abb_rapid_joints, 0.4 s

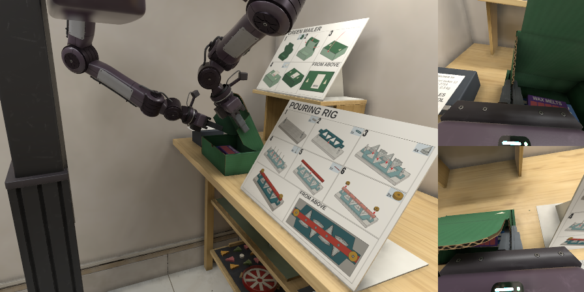R joints 56 18 -97 93 -56 -69 -21, 465 -21 160, 60 -9 -80, -18 -98 -2, 2. L joints -10 30 -38 88 26 -7 -149, 502 196 114, 91 -10 -39, -10 -99 3, 2. Torso joints 934. Base. Camera -75 -734 357, 51 81 -28, 85 -52 3
T_ROB_R: MoveAbsJ [56.3,18.5,-97.4,93.0,-56.1,-68.9,-21.0], vmax, fine, tool0;
T_ROB_R: g_MoveTo 2.4;
T_ROB_L: MoveAbsJ [-10.4,29.9,-37.6,88.3,26.0,-6.5,-148.9], vmax, fine, tool0;
T_ROB_L: g_MoveTo 2.3;
Set_torso [933.6];
Set_base [0.0,0.0,0.0];

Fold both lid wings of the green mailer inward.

T_ROB_R: MoveAbsJ [58.8,16.8,-107.9,93.7,-46.0,-73.3,-21.3], vmax, fine, tool0;
T_ROB_R: g_MoveTo 26.4;
T_ROB_L: MoveAbsJ [-10.1,27.3,-38.9,81.4,30.0,4.4,-148.7], vmax, fine, tool0;
T_ROB_L: g_MoveTo 0.0;
Set_base [0.1,0.0,0.0];
